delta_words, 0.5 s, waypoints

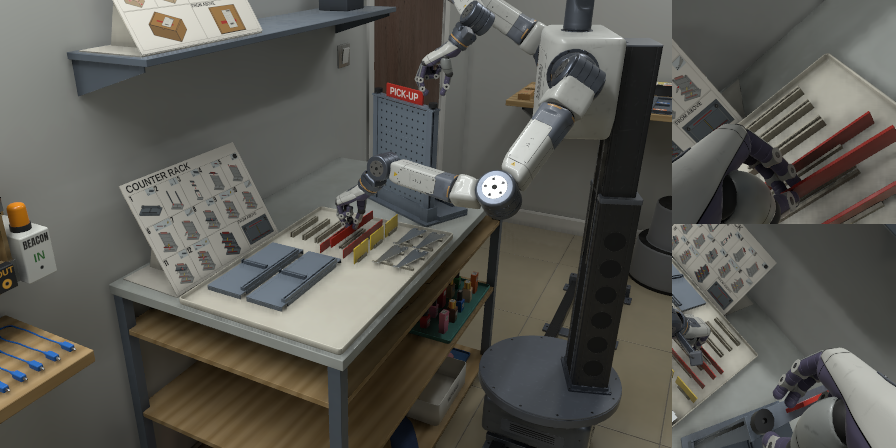R 270 389 1812, 0 100 0, -97 0 24, 32, tips 15 23 124, 23 71 125, 6 70 125, -10 40 66, -21 39 60. L 34 739 1683, 0 100 0, 87 0 -50, 0, tips 15 -41 124, 25 -53 126, 6 -54 125, -10 -40 58, -21 -40 53. Base. Camera 791, -1 40 92, 100 2 0

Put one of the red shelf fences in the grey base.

R right 0 open 1t500500500i500500500m500500500l500500500 L up 2 tipaway 0 open 1t503481492i497510496m499510495r499498498l501501501
